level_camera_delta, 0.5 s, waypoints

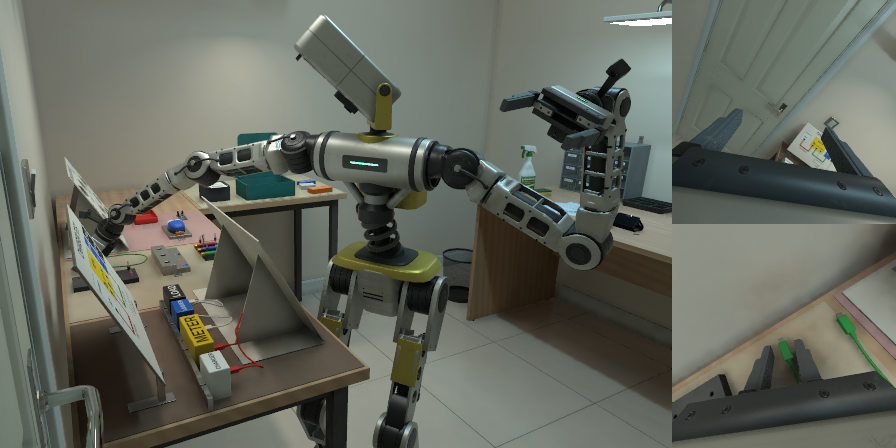R -763 564 1431, -66 75 -9, -14 0 99, 30. L 314 67 801, -80 10 -59, -58 -40 71, 110. Base. Camera 581, 0 28 96, 100 -2 0

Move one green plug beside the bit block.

R499500501500500499470 L501500499 B500500500
